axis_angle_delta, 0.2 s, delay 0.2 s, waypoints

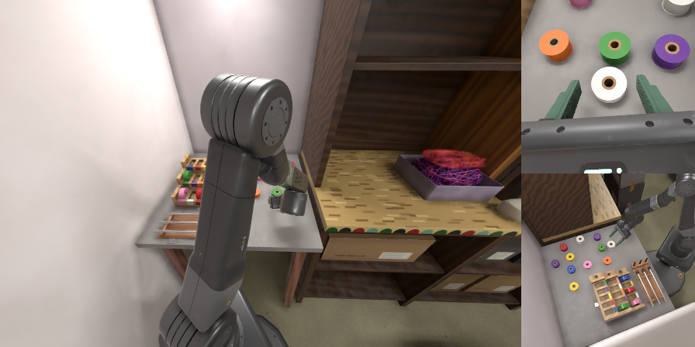R 311 -427 55, 67 -32 -67, -44 -90 -1, 72. Base. Camera -98 -51 618, 66 -45 -60, -56 -83 0

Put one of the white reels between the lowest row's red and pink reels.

position: 1.0 -0.4 -1.7; rotation: -0.48 -0.88 -0.01 5.5
base: 0.0 0.0 0.0
